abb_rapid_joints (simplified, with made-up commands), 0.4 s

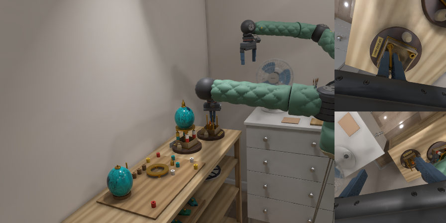R joints 119 40 -95 102 -66 99 -117, 726 -145 1328, 0 0 -100, 0 100 0, 110. L joints 97 21 -109 79 99 -74 -5, 898 25 950, 0 0 -100, 87 49 -1, 7. Torso joints 697. Base. Camera -373 1497 1644, 73 -62 -30, -67 -74 -9
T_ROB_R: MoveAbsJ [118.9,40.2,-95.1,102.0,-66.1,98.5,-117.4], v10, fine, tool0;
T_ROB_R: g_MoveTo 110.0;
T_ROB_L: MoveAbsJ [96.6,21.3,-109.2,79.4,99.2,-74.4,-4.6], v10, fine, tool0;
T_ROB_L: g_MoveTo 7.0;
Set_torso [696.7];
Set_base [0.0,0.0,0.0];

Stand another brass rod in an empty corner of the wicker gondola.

T_ROB_R: MoveAbsJ [118.9,40.2,-95.1,102.0,-66.0,98.6,-117.4], v10, fine, tool0;
T_ROB_L: MoveAbsJ [95.5,20.9,-109.9,79.0,98.5,-73.2,-4.6], v60, fine, tool0;
T_ROB_L: g_MoveTo 0.0;
